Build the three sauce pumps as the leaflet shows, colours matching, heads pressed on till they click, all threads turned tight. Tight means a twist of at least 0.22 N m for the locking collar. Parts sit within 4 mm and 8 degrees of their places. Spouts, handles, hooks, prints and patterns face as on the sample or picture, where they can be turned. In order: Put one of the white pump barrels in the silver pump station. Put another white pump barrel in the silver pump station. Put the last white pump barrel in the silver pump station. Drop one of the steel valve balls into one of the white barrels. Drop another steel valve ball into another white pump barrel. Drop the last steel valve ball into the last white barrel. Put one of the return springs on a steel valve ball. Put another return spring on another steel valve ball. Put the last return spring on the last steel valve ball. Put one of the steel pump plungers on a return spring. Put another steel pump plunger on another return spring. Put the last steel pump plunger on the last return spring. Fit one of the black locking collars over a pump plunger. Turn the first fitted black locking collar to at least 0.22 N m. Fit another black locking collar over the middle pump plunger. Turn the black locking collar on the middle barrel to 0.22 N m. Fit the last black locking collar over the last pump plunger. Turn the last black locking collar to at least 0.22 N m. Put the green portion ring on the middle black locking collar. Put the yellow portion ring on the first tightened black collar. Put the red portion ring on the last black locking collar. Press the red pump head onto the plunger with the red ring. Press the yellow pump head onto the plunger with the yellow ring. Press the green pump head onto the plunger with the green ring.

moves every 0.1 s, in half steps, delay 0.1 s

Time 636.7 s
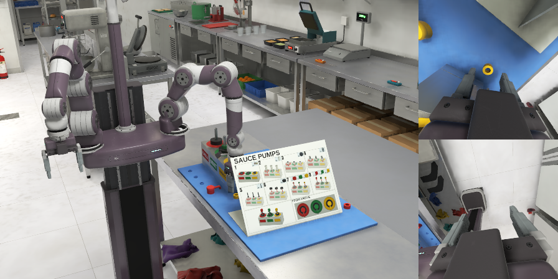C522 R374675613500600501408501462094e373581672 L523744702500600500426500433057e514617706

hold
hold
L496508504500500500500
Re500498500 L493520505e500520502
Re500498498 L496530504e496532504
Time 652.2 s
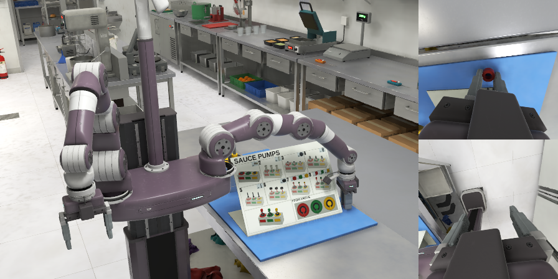C522 R418674509500600501408501461094e416581568 L634752670506600501509501400027e577653652

L492406497
L486392497
L479388494498500502500
L467392490
L455396487
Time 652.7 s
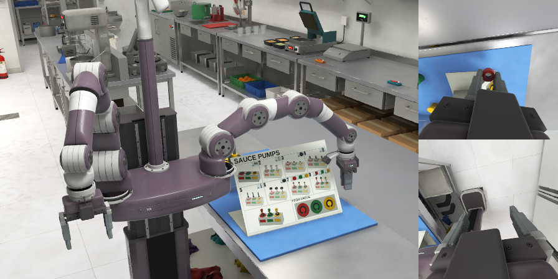C522 R417675509500600501408501461094e416581568 L631727669507600501509500400027e573631650

L438408481
L422420478
L414426479
L409430482
L409432490
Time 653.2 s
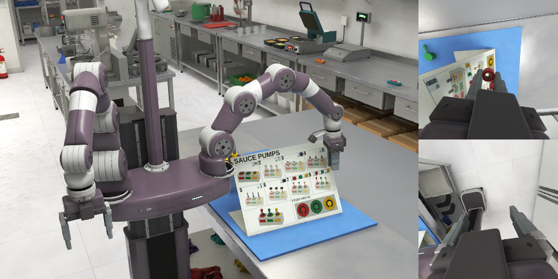C522 R417675509500600501408500461094e416581568 L615703664507600501509500400027e557605646

L408432496
L407430500
L407430500
L411434503
L417440503
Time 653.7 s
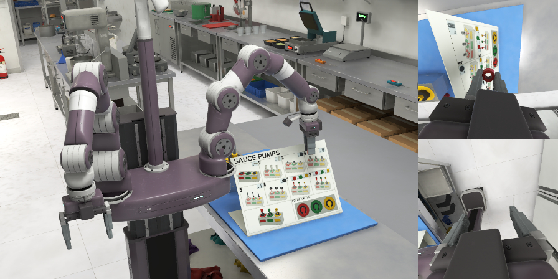C522 R417674509500600501408500461094e416581568 L590685663507600501509500400027e534588640

L435454503
L460470502
L482484502
L494494501
hold
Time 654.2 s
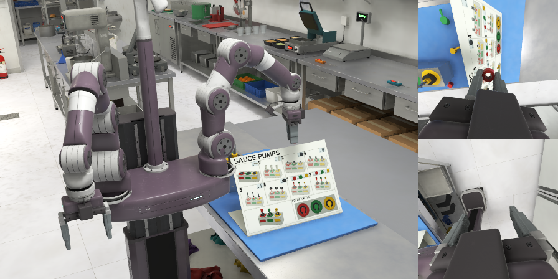C522 R417675508500600501408501461094e416581568 L576675664506600500509500400027e520582635

hold
hold
B496500500
B489500500
B481500500
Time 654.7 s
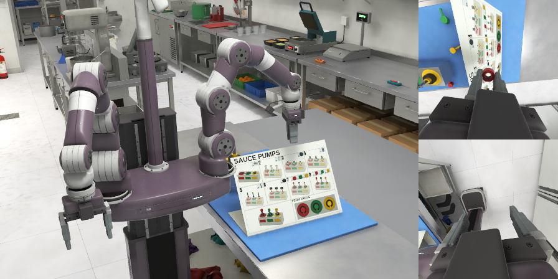C522 R417675509500600501408501461094e416581568 L576675664506600500509500400027e520582636

B473500500
B466500500
B460500500
B454499500
B448499499
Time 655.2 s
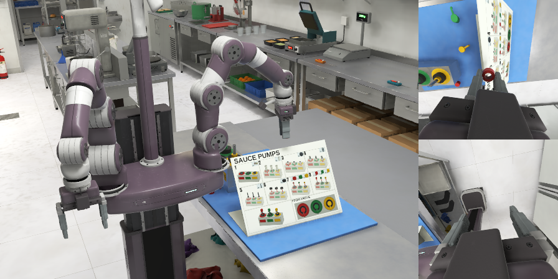C522 R411674523500600501408501461094e410581583 L570675679506600500509500400027e514582650

B442500499
B439500500
B435499500
B433499500
B431500500
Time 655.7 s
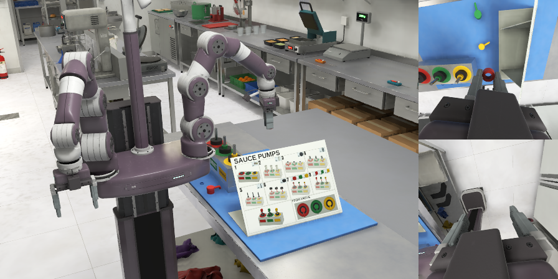C522 R398675552500600501408501462094e397581612 L557675708506600500509500400027e501582679

B431500500
L500500500 B431500499
B432499499
B433499500
B436500500
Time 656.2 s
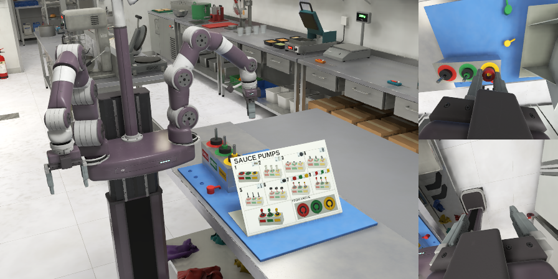C522 R383674587500600501408501462094e382581647 L543675742506600500509500400027e487582714

B440500500
B445500500
B450500500
B455500499
B462499500
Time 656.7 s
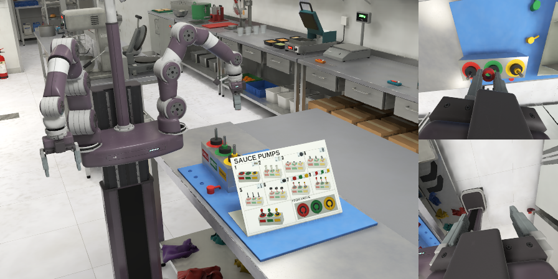C522 R371674617500600501408501462094e370581676 L530675772506600500509500400027e475582743

B469499500
B476500500
B483500500
B491500500
hold
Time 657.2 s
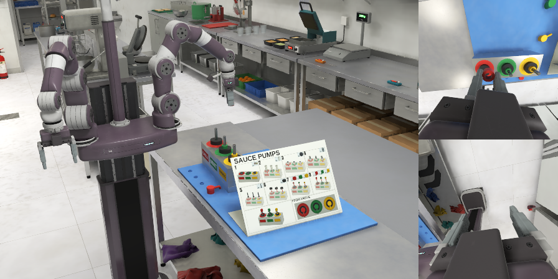C522 R364674632500600501408501462094e364581690 L524675787506600500509500400027e468582758

hold
hold
hold
hold
hold
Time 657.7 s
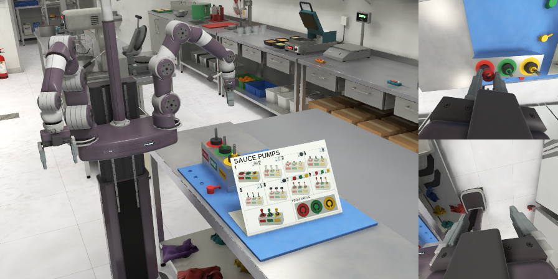C522 R365675632500600501408501462094e363581691 L524675786506600500509500400027e468582759

hold
hold
hold
L486514499
L472532497
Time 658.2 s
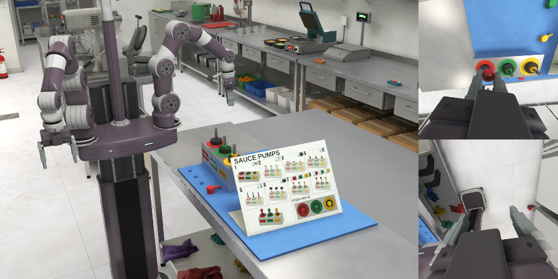C522 R364675632500600501408501462094e363581691 L524675787506600500509500400027e468582759

L454552495e494500503
L440568494e495502506
L436574493e499508508
L438572494e503512512
L452554495e505510513
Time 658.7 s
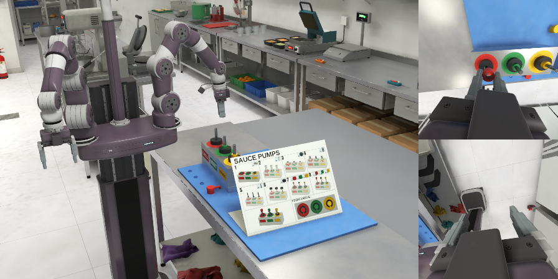C522 R364675632500600501408501462094e363581691 L511690786506600500509499400027e467583760

L468536497e505506509
L484516498e502504504
L494504497e500502502
Le500498500
hold
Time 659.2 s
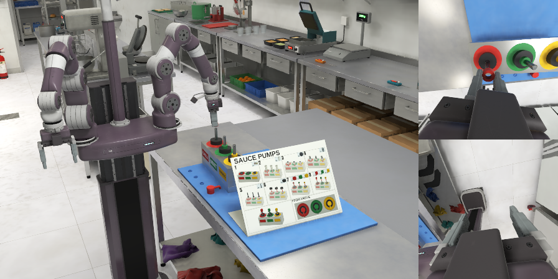C522 R364675632500600501408501462094e363581691 L504699785506600500509500400027e468585762

L500500502
L502508504
L504516504
L502518504
L500518502
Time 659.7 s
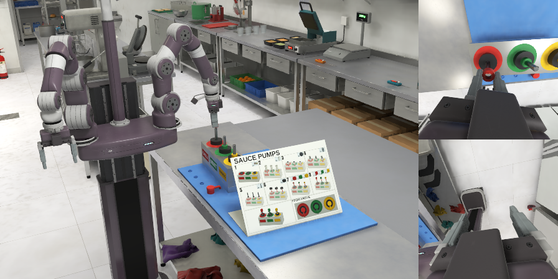C522 R364675632500600501408501462094e363581691 L504701785506600500509500400027e470586763

L500518500
L498520498
L498528500
L500536500
L500540500
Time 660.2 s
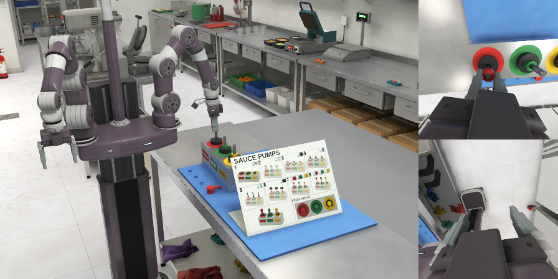C522 R364675632500600501408501462094e363581691 L504707785506600500509500400027e474589766

L500540500
L500532500
L498522500
L496512500
hold
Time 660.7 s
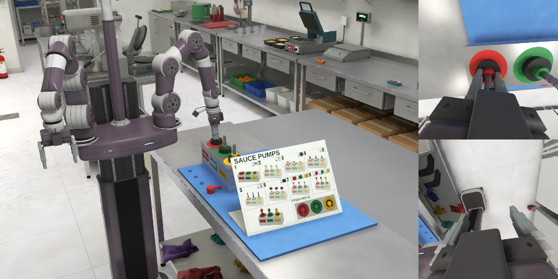C522 R364674632500600501408501462094e363581691 L504717786506600500509500400027e481595771

hold
hold
L500498498500500500516
L500494498
L500478500
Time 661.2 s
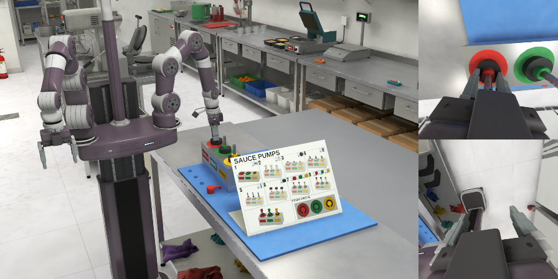C522 R364675632500600501408501462094e363581691 L504717785506600501509500400043e481595771

L498458500
L498430500
L501410494
L503414468500502500500
Re500502500 L506434438500504502509e457464449
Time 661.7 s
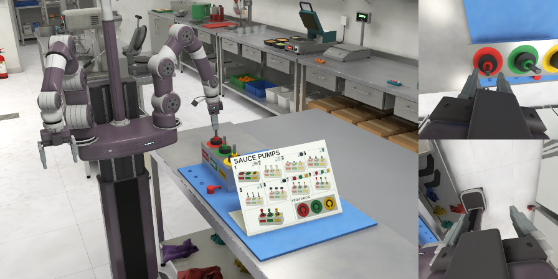C522 R364674632500600501408501462094e363581691 L505701784506600501509500400043e471586764

L509466410498504502500
L507496394498504502507
L503510390498506502500
L501516390498506502506
L495524389496506502500
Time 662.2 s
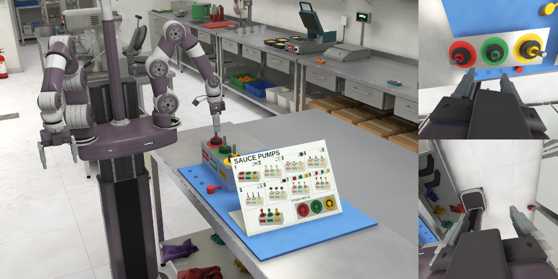C522 R364675632500600501408501462094e363581691 L506696759505600502505502400065e464581752

L489532390496506502503
L485542396496508502500
L478552401496508502500
L473560409496506502500
L470570418496506504500
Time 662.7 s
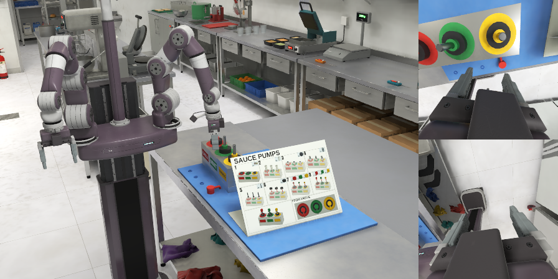C522 R364675632500600501408501462094e363581691 L502707732503600502499502400068e473585742

L471582431496506504500
L474590443498506502500
L480594460498506502500
L485592474496506502500
Re498500500 L491576487e519572476
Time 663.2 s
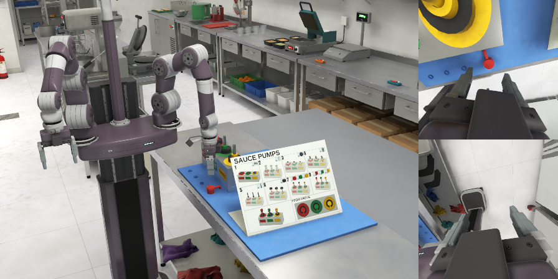C522 R364675632500600501408501462094e363581691 L496730716500600501493501400068e485602725

Re500498500 L494550497498504500500e503550492
L496524502
hold
hold
hold
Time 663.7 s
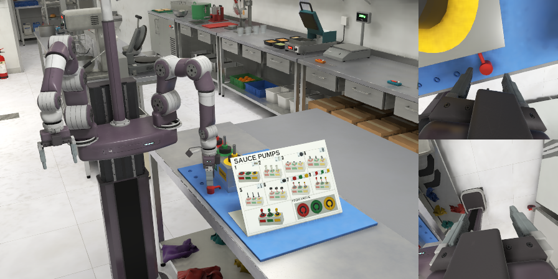C522 R364675632500600501408501462094e363581691 L496740715500600500491500400068e489613721

hold
hold
L500500502
hold
L500500502
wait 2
L498510504
L495524508
L495538510
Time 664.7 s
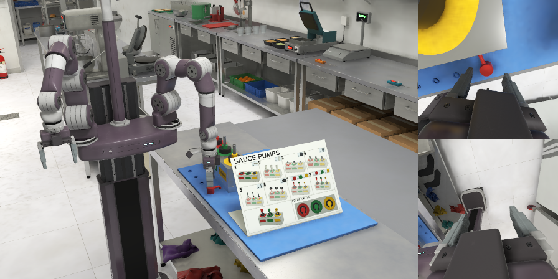C522 R364675632500600501408501462094e363581691 L495742716500600500491500400068e489614721

Re500498500 L497546506e489548509
Re500498498 L498540504e487542507
L498526502
L498512502
hold
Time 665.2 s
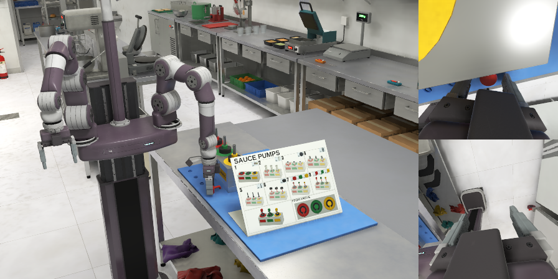C522 R364675632500600501408501462094e363581691 L495752717500600500491500400068e488625722

hold
L500498502500500500460
L500500502500500500460
L500500500500500500473
hold
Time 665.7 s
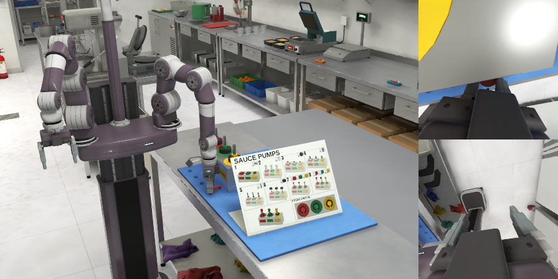C522 R364675632500600501408501462094e363581691 L495752717500600500491500400036e488625722

hold
hold
L500484502500484500500
L500466502500466500500
Re500502500 L500444502500450500500e493448505
Re500504500 L500428504500436500500e493430507
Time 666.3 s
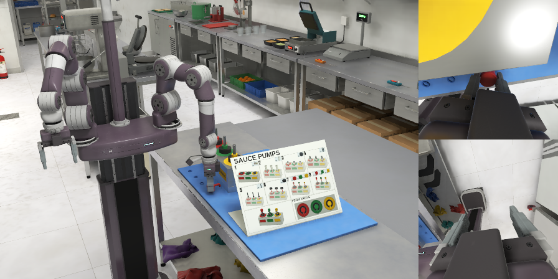C522 R364675632500600501408501462094e363581691 L495748717500600500504500400036e488622723

Re500504502 L501416508500430500500e482422518
Re500504502 L505408513500428502500e464420535
L510408521502428502500
Re500502500 L515414534502428500500e465430545
Re500502500 L521426550502428500500e483438545
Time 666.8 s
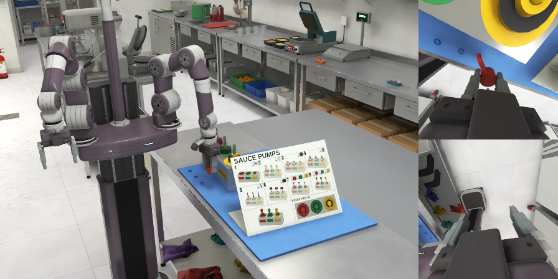C522 R364675632500600501408501462094e363582691 L496726719500600500563500422036e480601730

L525438565500428502500
L526446575500426500500
L522448581502426500500
L513448584504428500500
L509448583504428500500
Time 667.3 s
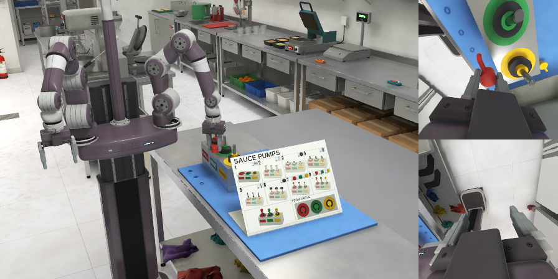C522 R364675632500600501408501462094e363582691 L502709736500600499598500479036e473589744

L509448583502428500500
L507450585502428500500
L505458589504426502500
L505468591504426502500
L502486595502428502500
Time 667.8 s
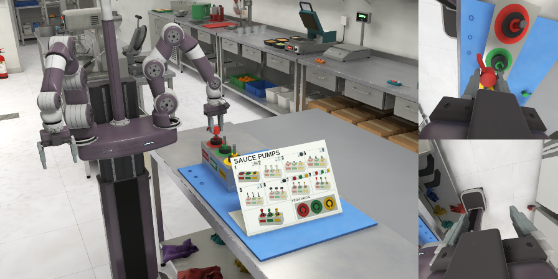C522 R364675632500600501408501462094e363582691 L505696758500600499589500546036e463583751

L500502597502428500500
L497514588504428500500
L496520576504430500500
L496518558502444500500
L496512540502460500500
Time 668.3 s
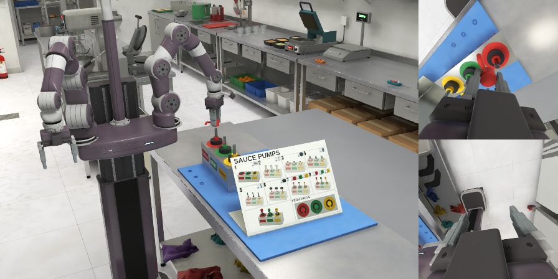C522 R364675632500600501408501462094e363582691 L505696781500600499540501591036e468585759

L498504520502478500500
hold
hold
hold
hold
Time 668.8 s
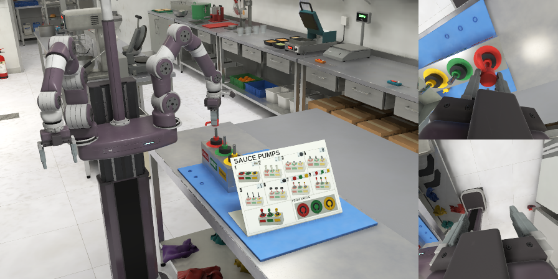C522 R364675632500600501408501462094e363582691 L504698786500600500522500597036e470586762

L500508498
L503516494
L503518494
L500514498
L500512500
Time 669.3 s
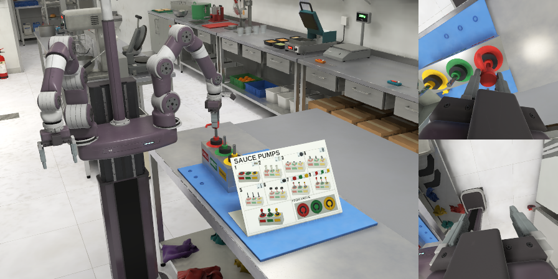C522 R364675632500600501408501462094e363582692 L505701785500600500523500597036e472587763

L500512500
L498508500
hold
hold
hold
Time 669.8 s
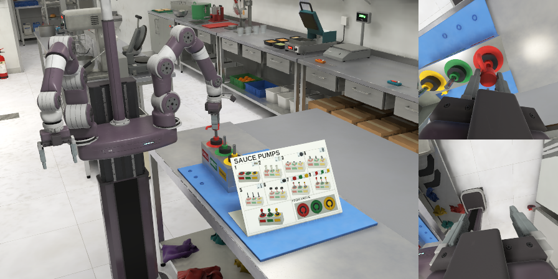C522 R364675632500600501408501462094e363582691 L505703786500600500523500597036e473588764

L498506498
L498512498
L498518500
L498518500
L498520498
L498522498
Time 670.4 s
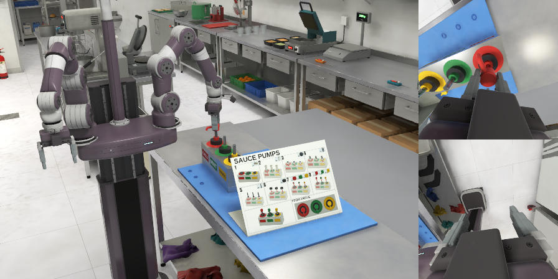C522 R364675632500600501408501462094e363582691 L505704786501600500522500597036e474588765

L498522498
L498524498
L498526498
hold
L496522498
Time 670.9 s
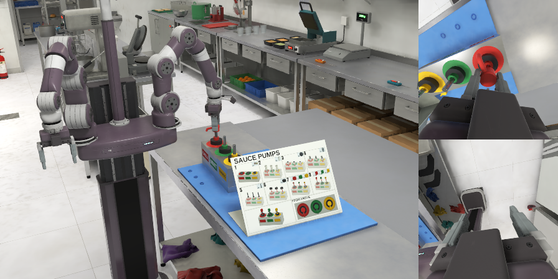C522 R364675632500600501408501462094e363582691 L505705786501600500522500597036e475589765

L496524498
hold
L498524498
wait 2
L498512498
L498502498498500502518
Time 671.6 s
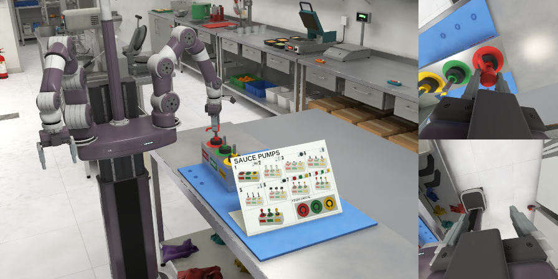C522 R364675632501600501408501462094e363582691 L505705786501600500522499597036e475589765

L498496498
L500488500500500502500
L498474500
L500458496
Re500502500 L518446484500504500500e482474478
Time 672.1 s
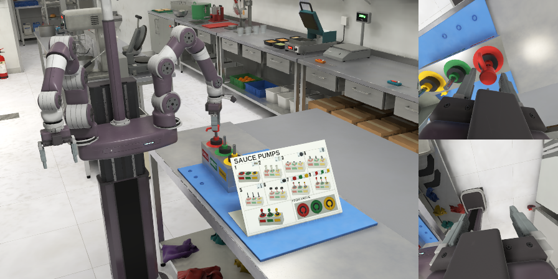C522 R365674632500600501408501462094e363582692 L505703786500600500522500597054e473588764

L540446468500508500503e492478477
L561472450500512500500e516496482
L577502438498516500504e543512488
L580528430498518500500e563522490
L578542430498518500504e574530488
